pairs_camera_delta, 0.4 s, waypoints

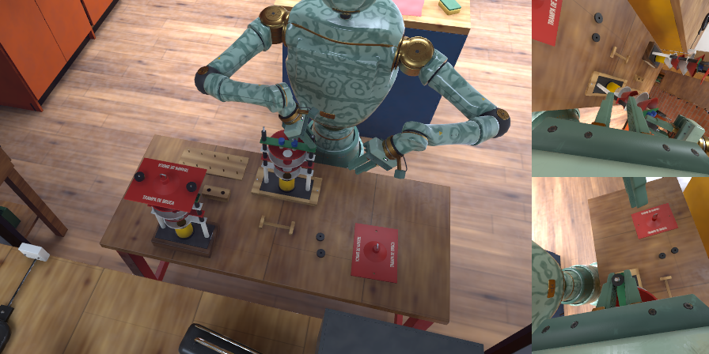R 149 -112 1373, 54 57 61, -24 81 -54, 14. L 278 -28 1327, -67 41 62, -75 -39 -54, 24. Base. Camera 1365, -3 -57 -82

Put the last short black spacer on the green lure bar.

R: position x=+0 y=+0 z=+0 grip=+22 | L: position x=+0 y=+0 z=+1 rotation rx=-0.1 ry=+0.0 rz=+0.0 grip=+24 | base forward=+0 left=+0 turn_left=+0.0
